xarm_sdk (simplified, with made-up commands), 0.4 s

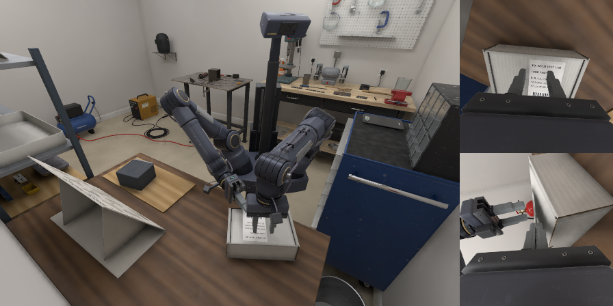R 485 -92 94, 80 57 -20, -21 -5 -98, 0. L 573 -41 114, 1 0 -100, 4 -100 0, 40. Base. Camera 986 -113 640, -84 -7 -53, -9 100 1
right.set_servo_cartesian([485.4, -91.6, 94.3, -101.7, 4.3, -55.5])
right.set_gripper_position(2)
left.set_servo_cartesian([573.0, -40.6, 113.9, -180.0, -0.4, 2.5])
left.set_gripper_position(307)
base.move(0.0, 0.0, 0.0)

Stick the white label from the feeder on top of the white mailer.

right.set_servo_cartesian([485.9, -91.6, 96.4, -101.7, 4.3, -55.4])
right.set_gripper_position(102)
left.set_servo_cartesian([578.0, -61.1, 86.8, -180.0, -0.4, 2.6])
base.move(0.1, 0.1, 0.0)
